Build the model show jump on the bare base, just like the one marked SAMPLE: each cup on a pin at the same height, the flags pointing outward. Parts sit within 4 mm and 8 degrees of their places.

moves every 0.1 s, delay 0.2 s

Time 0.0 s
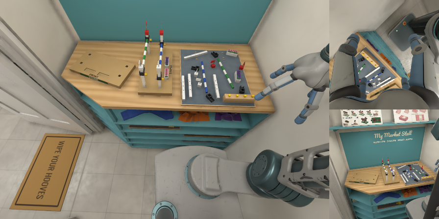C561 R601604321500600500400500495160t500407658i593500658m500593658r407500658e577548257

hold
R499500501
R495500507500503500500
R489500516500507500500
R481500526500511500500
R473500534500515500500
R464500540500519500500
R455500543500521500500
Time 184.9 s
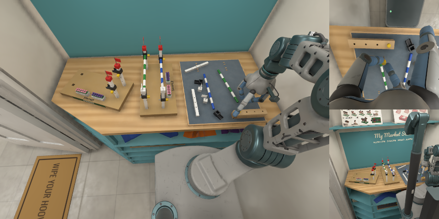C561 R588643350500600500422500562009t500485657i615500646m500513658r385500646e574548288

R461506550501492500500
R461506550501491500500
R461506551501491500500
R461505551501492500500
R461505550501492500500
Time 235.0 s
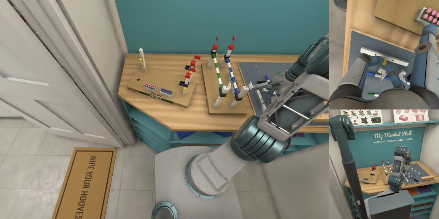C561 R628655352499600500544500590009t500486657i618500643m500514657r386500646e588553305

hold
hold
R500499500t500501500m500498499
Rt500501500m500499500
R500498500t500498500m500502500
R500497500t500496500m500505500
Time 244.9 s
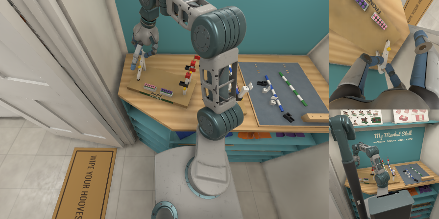C561 R472622396476596511411474537010t500486657i604500652m500515658r395500652e529555332

hold
R501504500500501501500
R501507500500502503500
R501507500
R501505500
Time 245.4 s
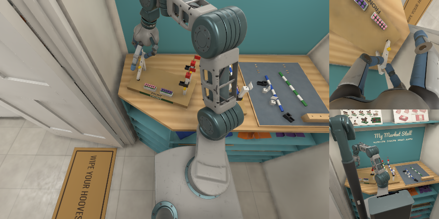C561 R472623396475596511412473538010t500486657i604500652m500515658r395500652e529555332

R501504500
R502502501
R503500502
R503500502
R503501502
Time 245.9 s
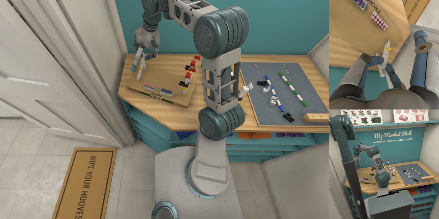C561 R473625397473596511412471538010t500486657i604500652m500515658r395500652e531555331

hold
R495499497502500495500
R487497494504500491500
R481497491505500489500
R481498492506500488500
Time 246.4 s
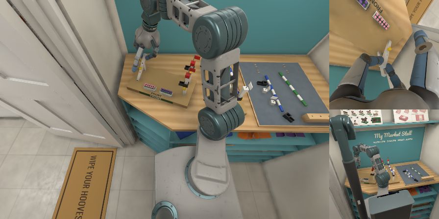C561 R471625396479597514411476538010t500486657i604500652m500515658r395500652e527555330

R482499492506500488500
R482500492505500488500
R489501494503501492500
hold
hold
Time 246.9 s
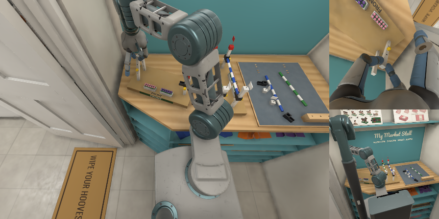C561 R464625393497598522407489536010t500486657i604500652m500515658r395500652e514555326

hold
hold
hold
hold
R493502497502500496500
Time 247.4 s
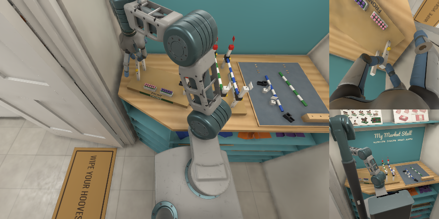C561 R463625393498598522408490537010t500486657i604500652m500515658r395500652e512555326

R487505495503500493500
R487507494503500493500
R494506496502500496500
R499505498501500498500
R499504499
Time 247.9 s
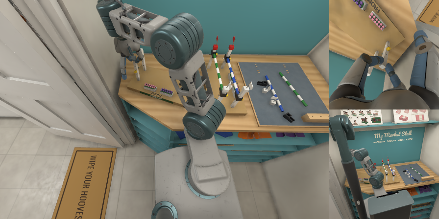C561 R460627391506596526407496536010t500486657i604500652m500515658r395500652e504557325

R499503499
hold
hold
Rt500504498m500491495
Rt500503499m500493497
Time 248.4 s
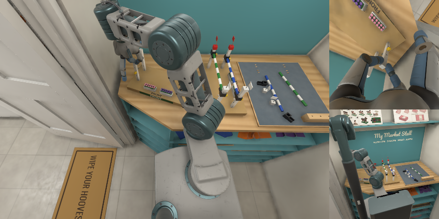C561 R459628391507596526407497536009t500486657i604500652m500515657r395500652e504557325

Rt500501500m500498499
R500499501t500499500m500501500
Rt500497500m500504500
Rt500495500m500505500
R502504505498500501500t500487499i510500494m500513499r491500494
R505509511495500502500t500489500i515500491m500510500r486500491
R510516518492499504500t500493500i515500490r484500489
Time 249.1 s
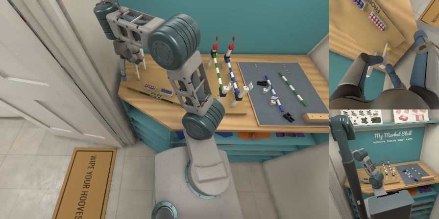C561 R459628391506596526407497536018t500482658i604500652m500519658r395500652e504557326

R514522521489499505500i511500492r488500491
R519526517488500506500i507500494r493500494
R522527511489500506500
R518524504493499504500r498500498
R511519500
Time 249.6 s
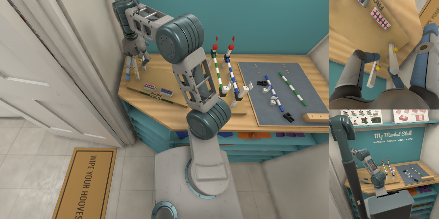C561 R465638399501599511407497536036t500473658i621500641m500527657r378500640e509562336

R503511496499500501500i501500499r499500499
R499504494
R498500493
R497500494
R498500496
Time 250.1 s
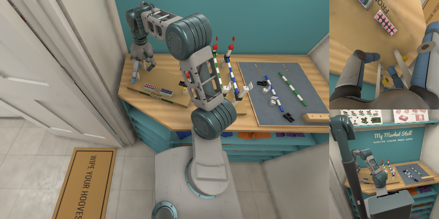C561 R469646398497600504407496536036t500473658i624500639m500528658r376500638e513563339

R499500498
hold
hold
hold
R501498502
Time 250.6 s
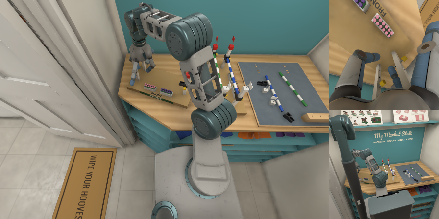C561 R469646396497600504407496536036t500473658i624500639m500528658r376500638e514562338

R502496504
R502490503
R502482501499500499500
R502468498498500498500
R506457496497500498500
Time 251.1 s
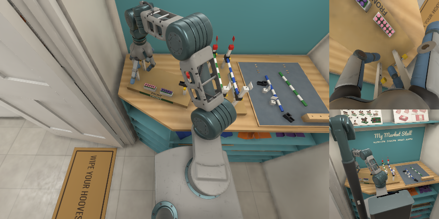C561 R469643397497600504407496536036t500473658i624500638m500528658r376500638e514562338

R518455489
R530464482498500499500
R537495478
R537526478499500499500e533490482
R531538481
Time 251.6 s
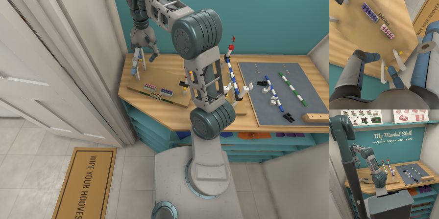C561 R478623392499600501407499537036t500473658i624500638m500528658r376500638e522556331

R523534486
R513523492
R506512496
R503504498
hold
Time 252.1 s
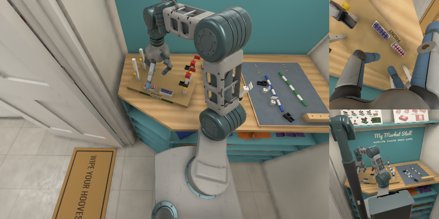C561 R491639384500600500407500536036t500473658i624500638m500528658r376500638e531554327

hold
Rt500499500
Rt500490503i496500503m500509503r504500504
Rt500470506i487500510m500531506r514500511
Rt500453504i477500516m500550504r524500517
Rt500446497i474500516m500552499r526500516
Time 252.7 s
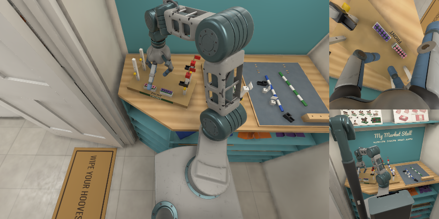C561 R491640384500600500407500536045t500467659i622500640m500531659r378500639e531554327

Rt500462494m500541494r520500510
Rt500479494r511500505
hold
Rt500498499
R500499500t500506500i493500500m500495499r507500500
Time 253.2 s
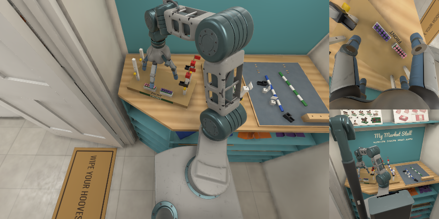C561 R491640384500600500407500536160t500409658i596500657m500589659r405500657e531554327

R500491500t500513500i487500500m500489500r512500500
R500479500t500512500m500488500r512500500
R500463500t500511500i489500500m500489500r511500500
R500450500t500512500i489500500m500489500r511500500
R502441500t500512500i489500500m500489500r511500500
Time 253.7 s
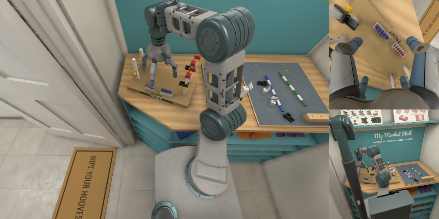C561 R491634384500600500407500536143t500419658i583500658m500582658r418500658e532553325

R506438498500501500500t500511500i489500500m500489500r511500500
R519443494500506500500t500511500i489500500m500489500r511500500
R533452489499513500500t500512500i489500500m500489500r511500500
R547467485499521500500t500512500i489500500m500489500r511500500
R555481483499527499500t500512500i489500500m500489500r511500500
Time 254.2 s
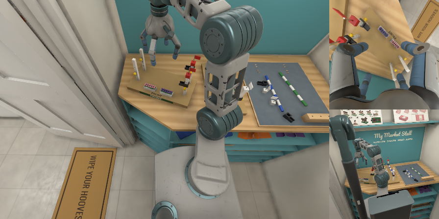C561 R495606383500600501408499540114t500435658i569500658m500568658r432500658e534551322

R560489482499530499500t500512500i489500500m500489500r511500500
R560492481500530500500t500512500i489500500m500488500r512500500
R560493480500530500500t500512500i488500500m500488500r512500500
R560493481499530499500t500512500i488500500m500487500r512500500
R560495482499530499500t500506500i487500500m500487500r513500500
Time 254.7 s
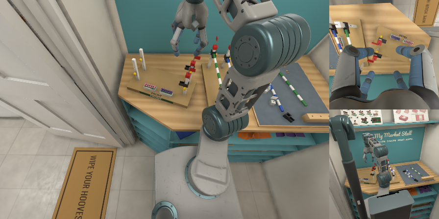C561 R526595373499600501441499581076t500455658i551500658m500550658r449500658e550548304

R559498482499530500500t500501499i495500499m500498499r504500499
R560501480499530500500t500505499i493500498m500493498r507500498
R560504481500529499500t500502500i495500500m500496500r505500500
R559508482500529499500t500503500i495500499m500494499r505500499
R558512482499530499500t500504499i491500498m500491498r509500498
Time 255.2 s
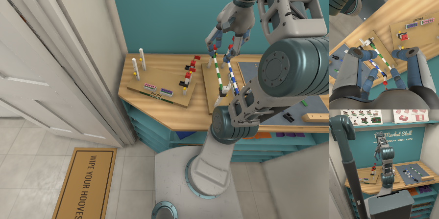C561 R559593362499600500494500600054t500465657i538500657m500538657r462500657e557548292

R557517482499530499500t500501500i499500500m500499500r501500500
R556521483500530499500t500499501
R554524483501530500500t500497501e510500495
R553527483500529500500
R553530484500529500500
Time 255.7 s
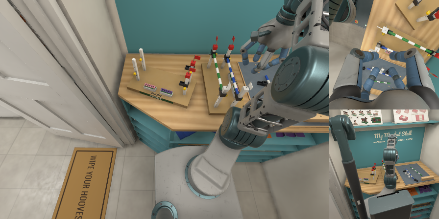C561 R589602353500600500548500588047t500467657i534500657m500533657r467500657e561548287

R551532485500530499500
R550533484500530499500
R550534484500530499500
R551534485500530499500
R550534485500530499500
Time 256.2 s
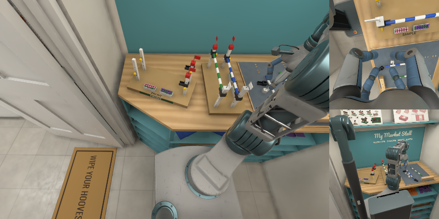C561 R614617345499600500584501554050t500465658i535500657m500534657r466500657e568548290

R550534485500529499500
R550535485500529498500
R547539486500528498500
R542542488500525499500
R530543491500515499500
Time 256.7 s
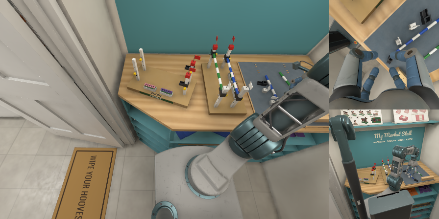C561 R641635336499600499600501501050t500465658i535500657m500534657r466500657e584550298

R517539496
R507527499
R502515500
R500506501500500499500
hold
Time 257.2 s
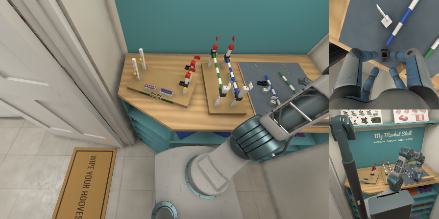C561 R655656331499600500597501478050t500465658i535500657m500534657r466500657e600556303

hold
hold
R500500500
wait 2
R500509500
R499518500
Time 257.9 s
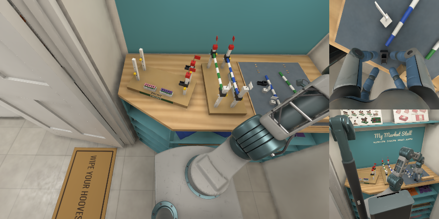C561 R655657332500600500597500477050t500465658i535500657m500534657r466500657e600556303

R499519500
R500513500
R500507500
hold
hold
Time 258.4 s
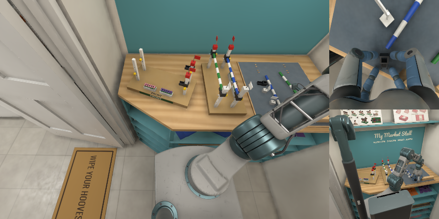C561 R655664332500600499597500477050t500465658i535500657m500534657r466500657e603558305

Rt500505500i496500500m500496500r504500500
hold
Rt500505500i496500500m500496500
Rt500505500i496500500m500496500r504500500
Rt500505500i496500500m500496500r504500500
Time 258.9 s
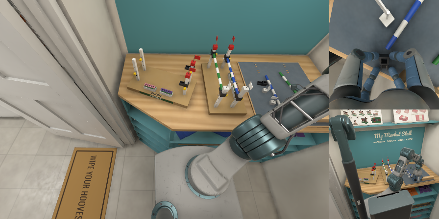C561 R655665332500600500597500478042t500470658i531500657m500531657r469500657e602558305

Rt500505499i496500500m500496500
Rt500500499i501500500m500496500r504500500
Rm500496500r504500500
Rt500499500m500501500r504500500
Rt500502499i497500499m500498499r501500499
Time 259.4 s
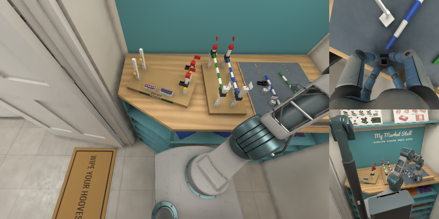C561 R655665332500600500597500477036t500472657i530500658m500526657r474500657e602558305

Rt500505499i492500498m500494498r504500498
Rr505500498
Ri494500498m500494498r505500498
hold
hold
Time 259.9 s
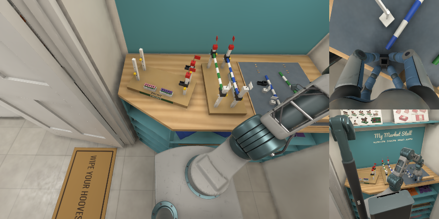C561 R655665332500600500597500477033t500473657i528500657m500525657r475500657e602558305

R500498500
R500496500
R500493500
R500490500
R500481500
R499470500
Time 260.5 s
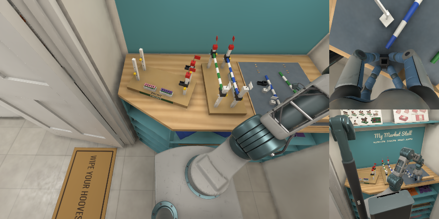C561 R655662332500600500597500477033t500473657i528500657m500525657r475500657e601557304

R494456502500502500500e482489489
R488445504500506500500
R475445507500514500500
R462452512500522501500
R451462516500528501500
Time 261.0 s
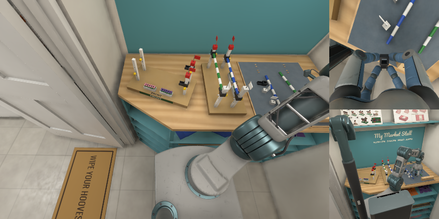C561 R651641333501600500596499471033t500473657i528500657m500525657r475500657e593553300

R446470516500531501500m499495498
R443474517499531501500m499495498
R442475518499529501500m499495498
R441474518500520501500m499495498
R441474518500509501500m498495498
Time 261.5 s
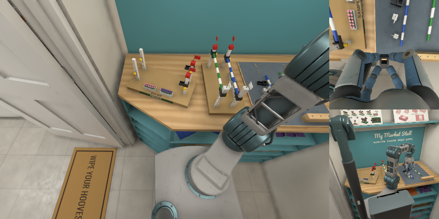C561 R621621342501600500565500424033t500473657i528500657m500525657r475500657e565548297

R441474518499496501500t500504498m498495498e472501489
R441474518499487501500m498495498
R440475518500482501500m498495498
R439477519500480501500m498495498
R439480519499479500500m498495498
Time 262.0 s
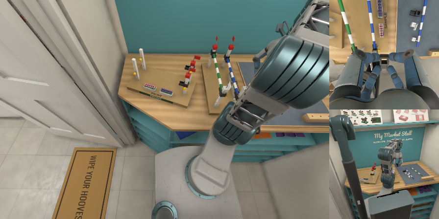C561 R590607352500600500571500430033t500473657i528500657m500525657r475500657e549549292

R439484519499478500500m498495498
R438489520500478501500m498495498
R435493521500477501500m498496498
R435497520500478501500m498496498e494499510
R436500520500479500500m498496498e494498514
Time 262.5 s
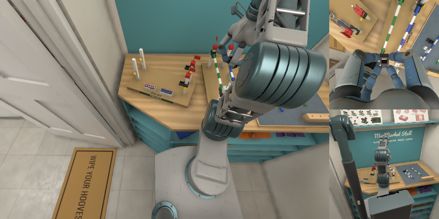C561 R560600361500600500591500459032t500473657i528500657m500525657r476500657e543549292

R437504520500479500500m498496498
R436508520500480501500m498496499
R436512520500481501500m498496499
R437514519500482501500m498496499
R437515520501483500500m498496498
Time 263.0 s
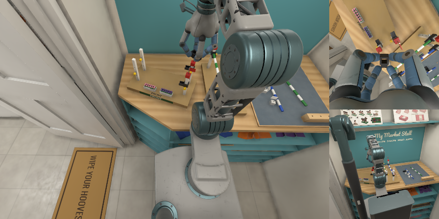C561 R526601371500600499600500496032t500473657i528500657m500525657r476500656e538548300

R436515520501485500500m498496498
R436514519501486500500m498496498
R437514520501487501500m498496499
R438515520501489501500m498496499
R440516520501490501500m498496499
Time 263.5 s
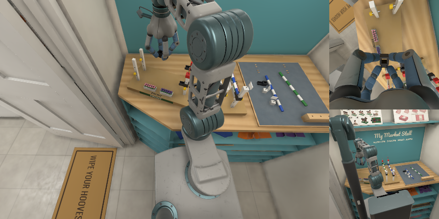C561 R489609382501600499596500527032t500473657i528500657m500525657r476500656e520549318

R448517517501492500500m498496498
R459517513500494500500m498496498
R476514508500496501500m498496498
R491510505m498496499
R500505502501500501500m498496499
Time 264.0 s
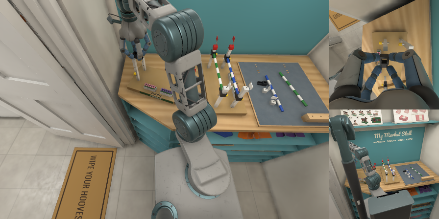C561 R465617389501600499592499540032t500473657i528500657m500525657r476500656e505556329

Rm498496499
Rm498496498
Rm498496498
Rm498496498
Rm498496499
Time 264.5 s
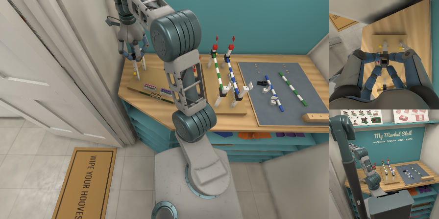C561 R464619390500600500592500540032t500473657i528500657m500525657r476500656e504556330

Rm498496499
Rm498496499
Rm498496498
Rm498496498
Rm498496498
R498501501m498496499
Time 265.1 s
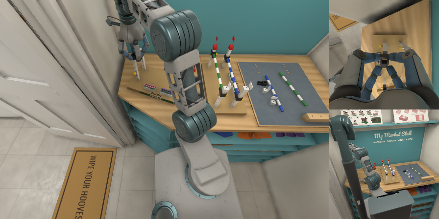C561 R464619390500600500592500540032t500473657i528500657m500525657r476500656e504556330

R497503503500499500500m498496499
R496504503m498496499
R497504503m498496499
R498503502m498496498
R499504501m498496498
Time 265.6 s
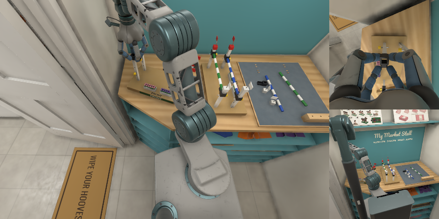C561 R463621391500600500591500541032t500473657i528500657m500525657r476500656e503557331

R500504500t500503499m498496498
R500504499m498496499
R500504500m498496499
R500503500m498496499
R500503500m498496498
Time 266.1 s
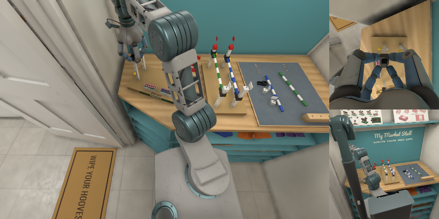C561 R462623391500600500591500541032t500473657i528500657m500525657r476500656e503558332

Rm498496498
Rm498496498
Rm498496499
Rm498497499
R501502500m498496499
R501509500m498496498
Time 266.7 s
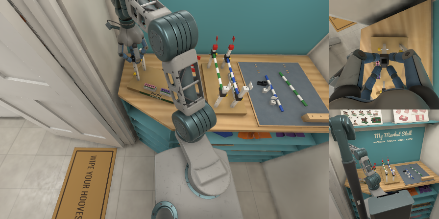C561 R462624391500600500591500541032t500473657i528500657m500525657r476500656e503558332

R500517500m498496498
R499523500m498496498
R500526500m498496499
R500527501m498497499
R500525501m498496499
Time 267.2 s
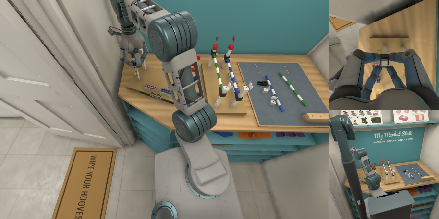C561 R462633391500600500591500541032t500473657i528500657m500525657r476500656e502558333

R500518500m498496499
R500510500m498496499
Rm498496498
Rm498496498
Rm498496498
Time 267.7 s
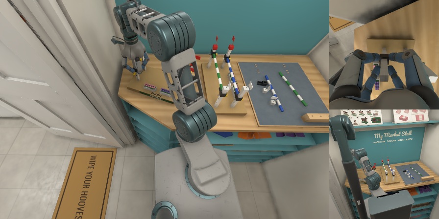C561 R462641392500600500591500541032t500473657i528500657m500525657r476500656e502559334

Rm498496499
Rt500502499i497500498m499498499r502500499
R500499500t500501500i499500500m500499500r501500500
Rt500498500i501500500m500501500r498500500
R500498500t500496500i503500500m500504500r496500500
R500496500t500495500i504500500m500505500r495500500
R501488500i504500500
R501477500i502500500m500504500r496500500
R500462500t500499500m500504500r496500500
